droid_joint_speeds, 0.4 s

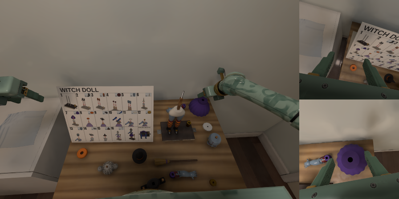R joints 49 51 -62 85 67 -61 -137, 566 -338 131, 48 7 -88, 15 -99 0, 69. L joints 67 84 -62 122 101 -90 -114, 426 395 324, 35 -1 -94, 1 -100 1, 67. Torso joints 390. Base. Head -3 52. Camera 124 -5 680, 61 -4 -79, -6 -100 0

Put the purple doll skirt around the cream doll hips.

[0.00, 0.01, 0.00, -0.01, 0.01, 0.02, -0.04, 0.37, 0.00, 0.00, 0.00, 0.00, 0.00, 0.00, 0.00, 0.39, 0.000, 0.000, 0.000, 0.000, 0.00, 0.00]
